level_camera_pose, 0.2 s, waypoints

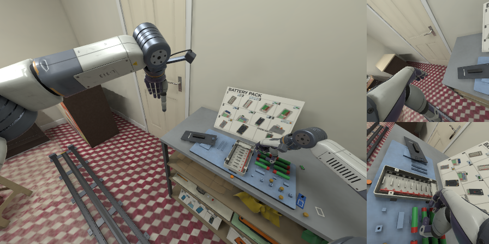R 401 504 398, 3 100 -8, -41 9 91, 16, tips 17 25 107, 17 69 108, 6 44 75, -10 40 66, -22 39 59. L -83 218 446, 0 100 0, 23 0 -97, 96, tips 15 12 123, 21 -106 124, 4 -106 125, -13 -107 122, -28 -104 102. Base. Camera 560, 0 58 81, 100 0 0
R600626349503600492459509591016t500500500i500500500m500500500r500500500l500500500 L479555362500600500523500403096t500500500i500500500m500500500r500500500l500500500 B500500500

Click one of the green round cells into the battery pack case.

R617626349499598480510520597011t500503499i501493498m500500498l501500499
